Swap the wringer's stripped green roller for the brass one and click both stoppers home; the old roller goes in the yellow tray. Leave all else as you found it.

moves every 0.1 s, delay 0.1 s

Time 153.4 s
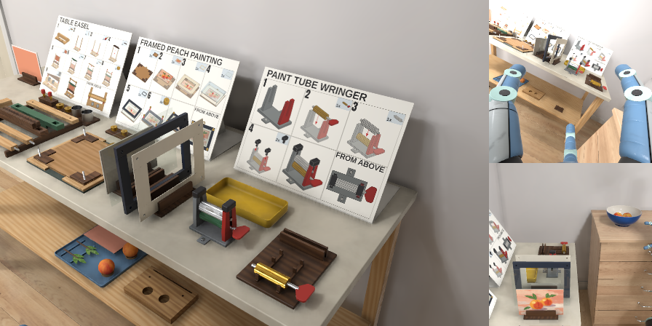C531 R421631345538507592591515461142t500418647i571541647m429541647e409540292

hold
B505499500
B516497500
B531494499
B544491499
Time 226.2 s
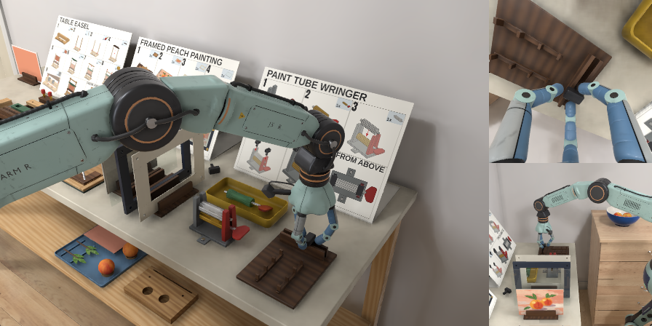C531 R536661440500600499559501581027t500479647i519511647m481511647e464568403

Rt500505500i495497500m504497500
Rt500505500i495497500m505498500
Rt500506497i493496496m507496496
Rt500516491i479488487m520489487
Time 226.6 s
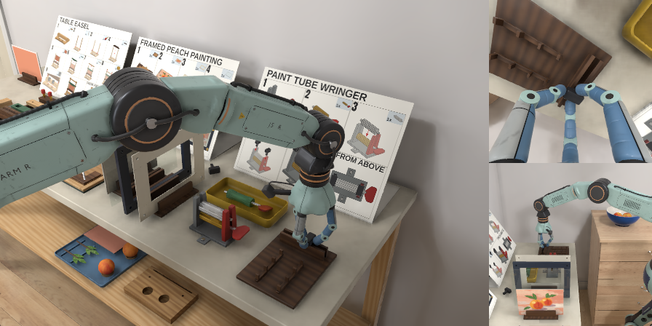C531 R536661440500600499559501581019t500484647i516509648m484509647e464567403

Rt500525483i469482474m531482475
Rt500527482i466481472m533481473
hold
R501500501t500525484m532482474
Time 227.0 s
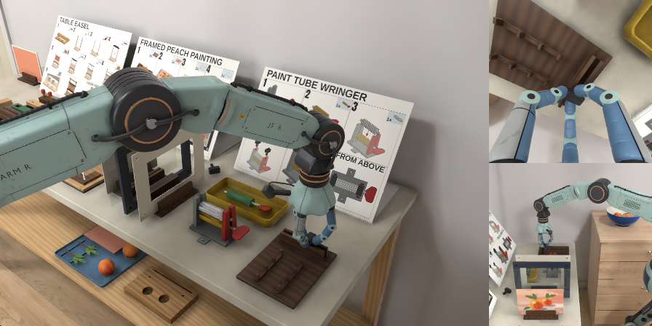C531 R536661440500600499559501581013t500487645i514507646m486507645e464568403

hold
Ri467482473
hold
hold
R501491501
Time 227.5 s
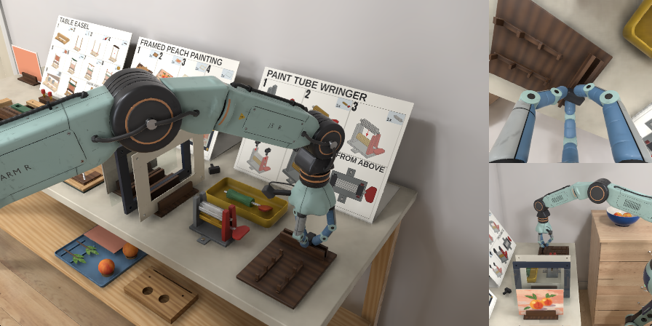C531 R536661440500600499559501581013t500487645i514507646m486507645e464568403

R500481502
R494474503
R486472504
R472473507
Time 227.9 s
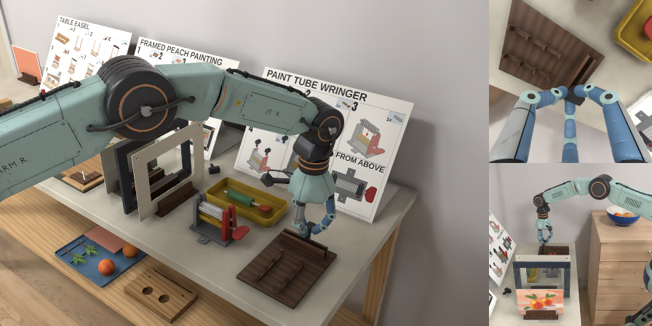C531 R534653441500600499559501581013t500487645i513507646m486507645e462563403

R460476511501500500500
R454479513i467482473m533483474
R451481513501500500500
R451485513
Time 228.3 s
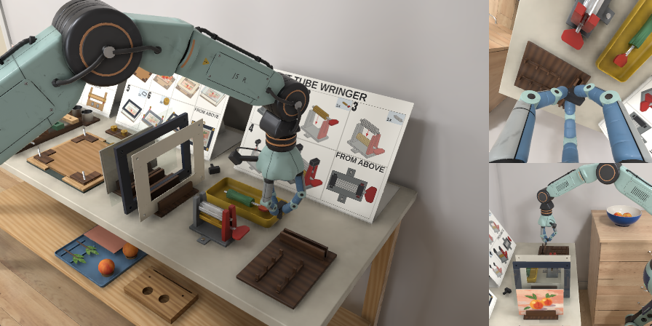C531 R517643445501600501559499581013t500487645i513508646m486507645e452543404

R451488513500501500500
R456492512500501500500
R463497510501500500500
R477503506
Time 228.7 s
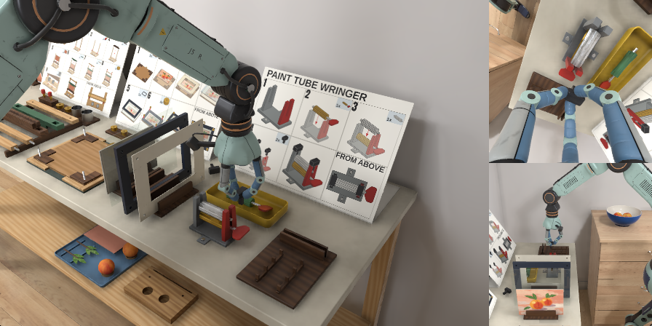C531 R497638451502600501559497580013t500487645i513508646m486507645e439529404

R491508502
R498507501
R500504501
Rt500524485m533484474
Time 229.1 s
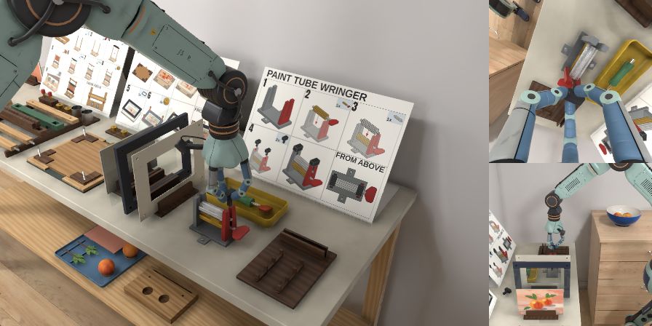C531 R492640452502600502559497580013t500487645i513508646m486507645e436527405

hold
hold
R500500500
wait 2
R499501499
R499503499
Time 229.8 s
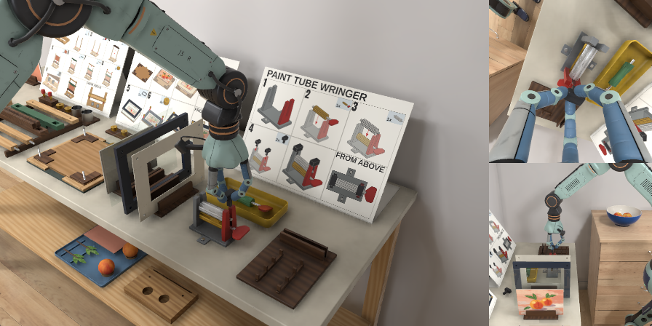C531 R492641452502600502559497580013t500487645i514508646m486507645e436527405

R500507499
R500510500
R500512500
R500513500
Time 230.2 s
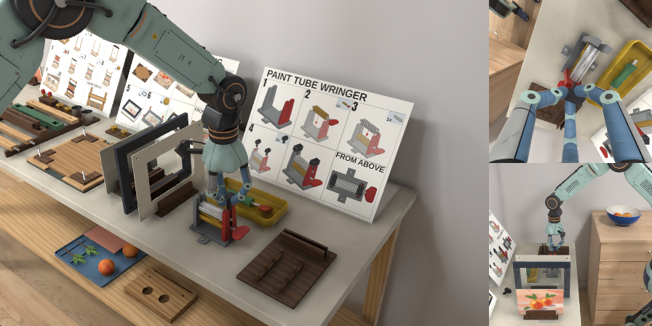C531 R492643452502600502559497580013t500487645i514508646m486507645e437528405

R500514500i466483472m534484473
R499512500
R500510500
R500513500
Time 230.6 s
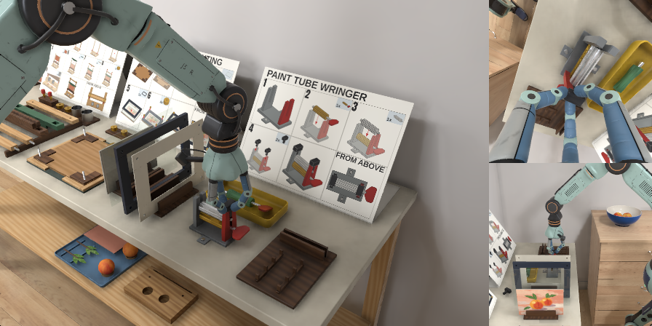C531 R492648452502600502559497580013t500487645i513508645m486507645e439530407

Rt500524484i468482474m532482474
hold
R500506500
R501501501
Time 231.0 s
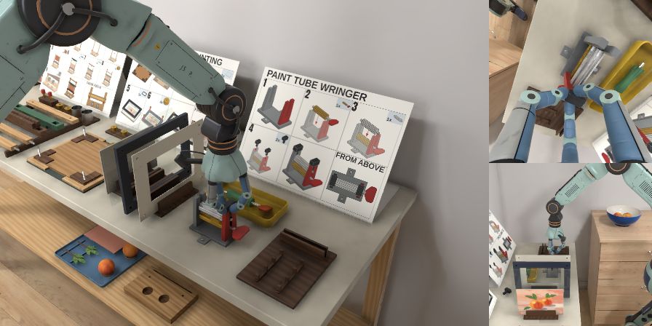C531 R492649451502600502559497580011t500488644i514506645m486506645e439531407

R501498501
R501496501
R501495501
hold
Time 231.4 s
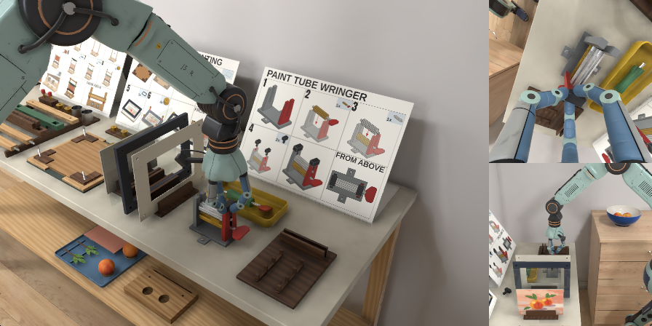C531 R492648451501600502559498580011t500489644i514506645m486506645e439530407

hold
R501497501t500512493i482491489m518491489
R501498501t500500499i499500500m501500500
Rt500498500i502501500m498501500
Rt500497500i503502500m497502500
R500500500t500493501i506505500m494505500
R500499500t500490501i507506500m493506500
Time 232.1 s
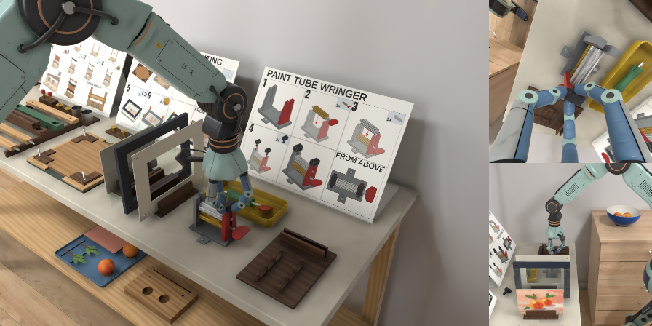C531 R492648452502600502559497580017t500485644i516507646m484507646e438530407

R500491500t500491502i505505501m495504501
R500483500500501500500t500492501i505504501m495504501
R500481503500503500500t500489501i508505501m492506501
R500483507500505500500
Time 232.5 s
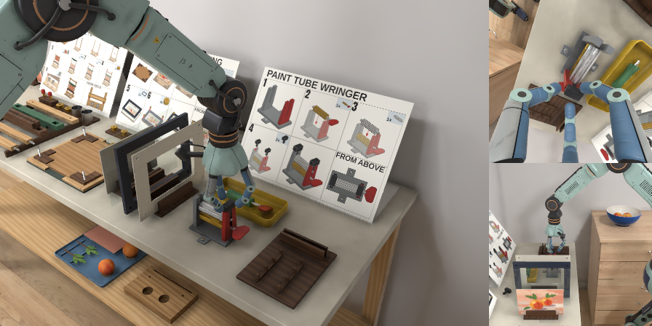C531 R492644452502600502560497580036t500474646i523513646m477512646e437528406

R502488513500510501500i505503500
R503494518500515501500
R503497522499518501500
R503497523499519501500m499500500
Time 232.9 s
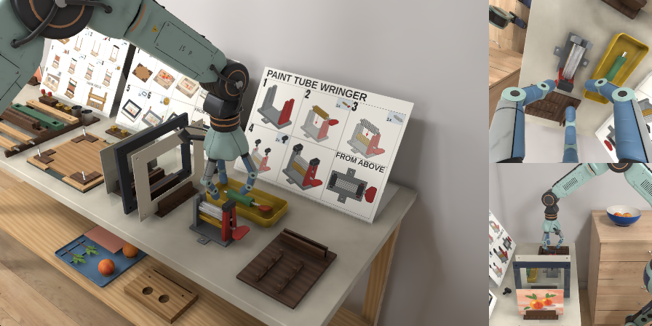C531 R493638456501600502569498573052t500465647i530517647m471517647e436529407

R503496523499519501500
R503496522500518500500
R503498520500516500500
R503498518500514501500
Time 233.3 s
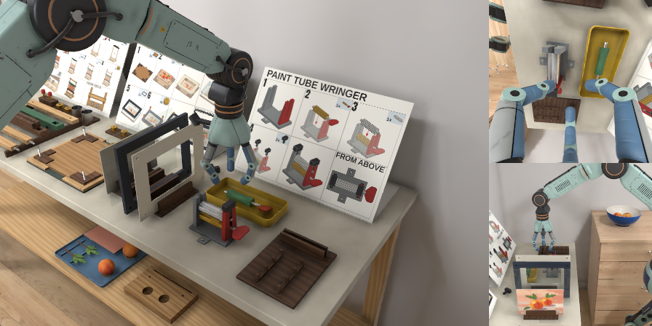C531 R494637467500600500588500547054t500465647i530517647m470517647e438534413

R502498513500510501500
R501499508500507500500
R501499505500504500500
hold
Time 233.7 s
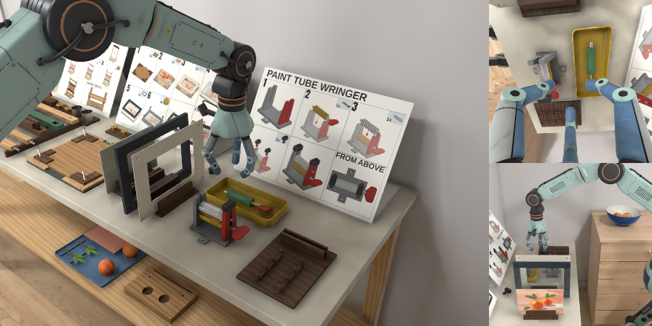C531 R495636473499600499595501532054t500465647i530517647m470517647e439539416

hold
hold
hold
B501500500
B510502500
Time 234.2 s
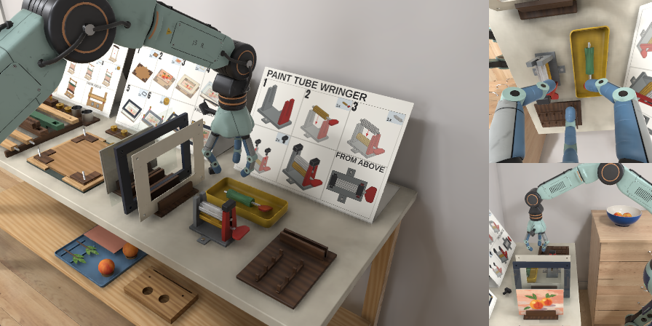C531 R495636474499600499595501531054t500465647i530517647m470517647e439539416

B524506500
B537510500
B543511500
B538510500
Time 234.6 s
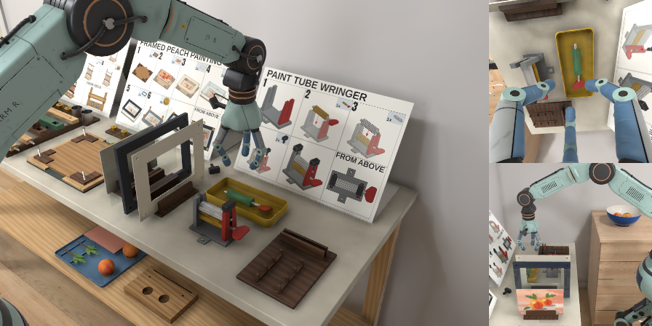C531 R502636483499600500595501531054t500465647i530517647m470517647e445539424

B524506500
hold
hold
hold
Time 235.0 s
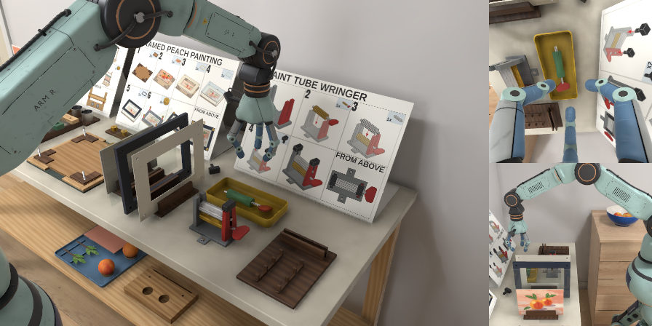C531 R508636492499600499595501531054t500465647i530517647m470517647e452539434

hold
hold
hold
hold
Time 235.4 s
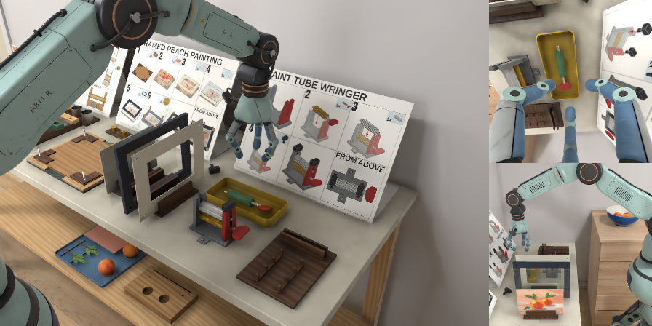C531 R507636490499600499595501531054t500465647i530517647m470517647e451539433

R498501505500503500500
R497502513499506500500
R495503522499510500500
R493504530499514500500
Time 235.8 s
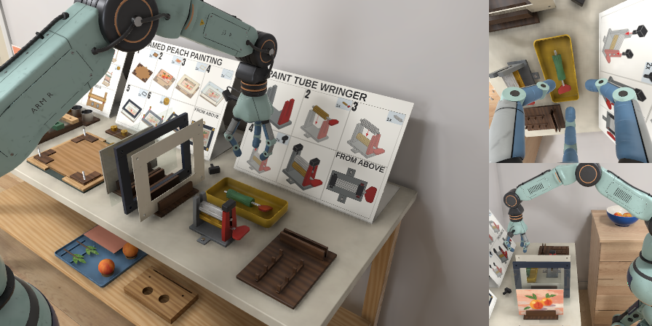C531 R506636494499600499597501524054t500465647i530517647m470517647e451541435

R491505534499517501500
R490506535499517501500
R487508536499516500500
R482510536499516500500
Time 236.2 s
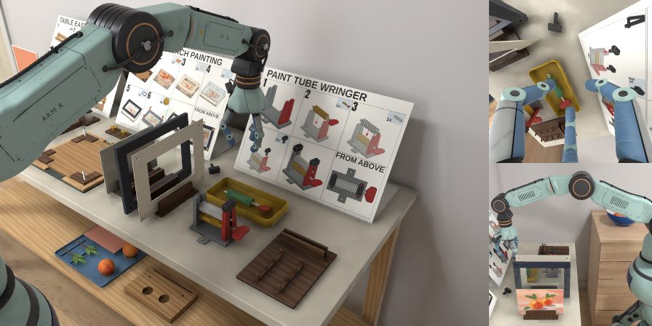C531 R502639509498600497600502500054t500465647i530517647m470517647e451553443

R476513533499513500500
R471517528499510500500
R468519523500507500500
R469520519501504500500
